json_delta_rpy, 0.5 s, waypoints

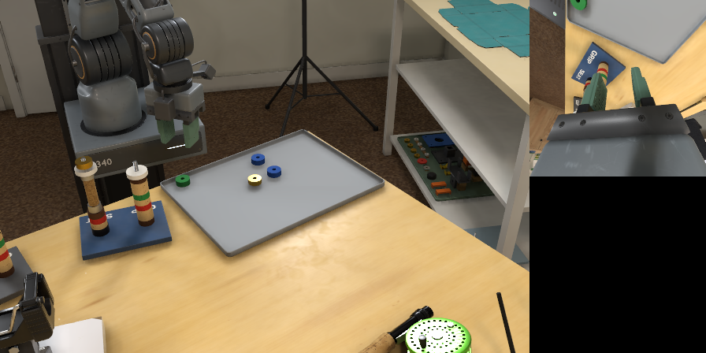R 412 90 186, 0 -1 -100, 69 73 -1, 41. Base. Camera 1396 -92 729, -79 28 -55, 36 93 -4

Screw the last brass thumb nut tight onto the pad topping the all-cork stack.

{"arm": {"position": {"x": 1.3, "y": 105.3, "z": -61.7}, "rotation": {"roll": 0.3, "pitch": 0.2, "yaw": 39.6}}}
